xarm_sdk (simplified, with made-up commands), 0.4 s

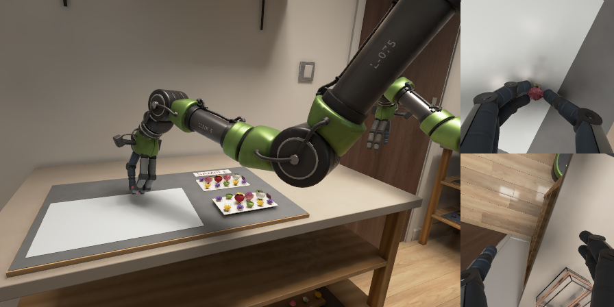R 559 -247 124, -1 0 -100, -42 91 0, 123, tips 0 -71 145, 12 70 146, -12 70 146. L 552 601 49, -10 25 -96, 91 40 1, 18, tips 0 17 145, 12 -18 146, -12 -17 146. Base. Camera -140 607 337, 90 -35 -28, -35 -94 4
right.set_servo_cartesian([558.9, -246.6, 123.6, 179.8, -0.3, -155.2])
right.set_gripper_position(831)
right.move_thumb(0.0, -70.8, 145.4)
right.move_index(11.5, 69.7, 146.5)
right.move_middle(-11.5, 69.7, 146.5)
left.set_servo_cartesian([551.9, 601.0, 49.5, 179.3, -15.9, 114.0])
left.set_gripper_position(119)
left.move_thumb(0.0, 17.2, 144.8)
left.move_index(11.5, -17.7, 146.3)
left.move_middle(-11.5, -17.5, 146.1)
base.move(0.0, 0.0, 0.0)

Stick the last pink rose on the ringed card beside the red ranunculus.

right.set_servo_cartesian([559.0, -246.8, 123.5, 179.8, -0.2, -155.2])
right.set_gripper_position(837)
right.move_thumb(0.0, -71.0, 145.3)
right.move_index(11.5, 70.4, 146.7)
right.move_middle(-11.5, 70.4, 146.7)
left.set_servo_cartesian([550.9, 602.0, 63.2, 179.4, -8.7, 114.5])
left.set_gripper_position(17)
left.move_thumb(0.0, 14.3, 143.9)
left.move_index(11.5, -14.4, 145.3)
left.move_middle(-11.5, -15.8, 146.3)
